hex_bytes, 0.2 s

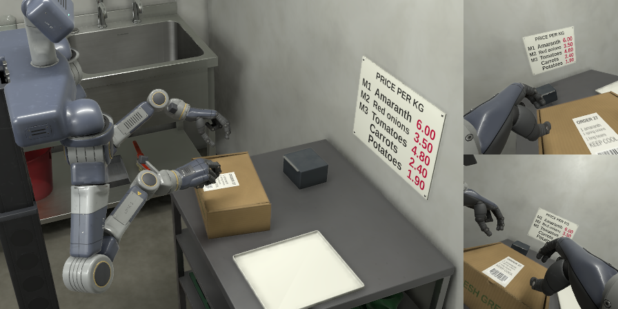R -74 1060 1483, 42 75 50, 73 -61 30, 40, tips 15 19 125, 23 74 126, 6 74 125, -10 40 66, -21 39 60. L -43 1060 1706, 47 82 -32, -87 37 -33, 36, tips 15 -21 124, 24 -72 125, 6 -72 125, -10 -40 66, -21 -39 59. Base. Camera 1247, 0 55 84, 100 0 0

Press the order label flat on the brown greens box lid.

done
